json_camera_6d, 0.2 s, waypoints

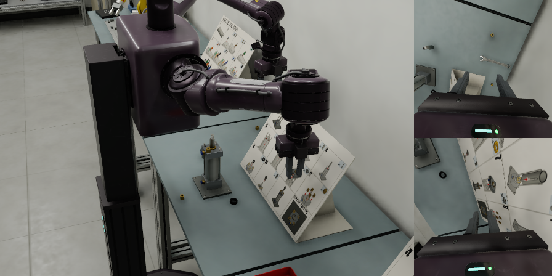R 250 101 1362, 1 85 52, 99 -9 13, 19. L 224 -171 1711, 1 86 52, 88 -26 41, 62. Base. Camera 966, 0 -86 -52
{"right": {"position": [0.250, 0.101, 1.362], "rotation": [-0.156, -0.513, 0.844, 0.988, -0.087, 0.130], "gripper": 0.019}, "left": {"position": [0.224, -0.171, 1.711], "rotation": [-0.483, -0.450, 0.751, 0.876, -0.256, 0.409], "gripper": 0.062}, "base": [0.000, 0.000, 0.000]}

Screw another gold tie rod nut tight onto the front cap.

{"right": {"position": [0.252, 0.101, 1.363], "rotation": [-0.156, -0.513, 0.844, 0.988, -0.087, 0.130], "gripper": 0.019}, "left": {"position": [0.226, -0.170, 1.712], "rotation": [-0.483, -0.450, 0.751, 0.876, -0.256, 0.409], "gripper": 0.062}, "base": [-0.001, 0.000, 0.000]}
